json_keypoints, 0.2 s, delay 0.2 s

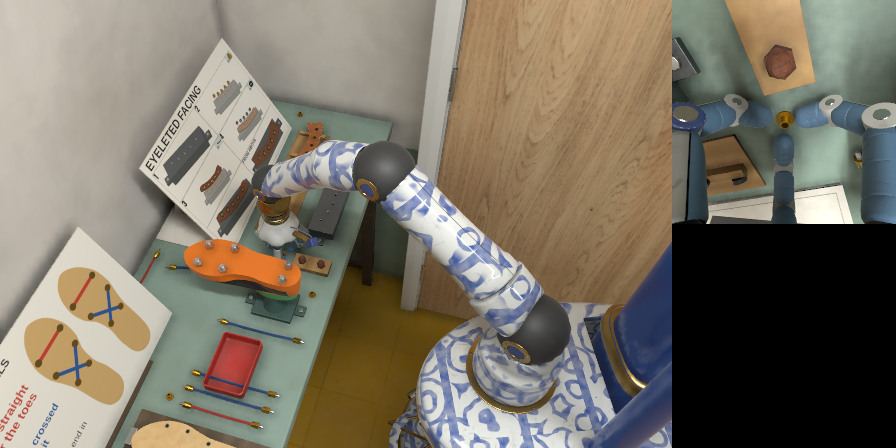R 475 -360 4, 0 0 -100, 92 39 0, 23, tips 0 -20 133, 17 9 133, -17 9 133. Base. Camera 371 411 1178, -2 -58 -81, -100 7 -3
{"arm": {"points": [475.3, -360.3, 124.3, 455.7, -368.8, 4.3, 494.9, -352.1, 4.2], "thumb": [0.0, -19.8, 132.7], "index": [16.5, 9.4, 132.6], "middle": [-16.6, 9.4, 132.6]}, "base": [0.0, 0.0, 0.000]}

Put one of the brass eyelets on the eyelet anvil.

{"arm": {"points": [475.1, -360.5, 124.8, 460.3, -367.1, 4.8, 490.3, -354.3, 4.8], "thumb": [0.0, -13.8, 132.8], "index": [12.5, 7.4, 132.6], "middle": [-12.6, 7.4, 132.6]}}
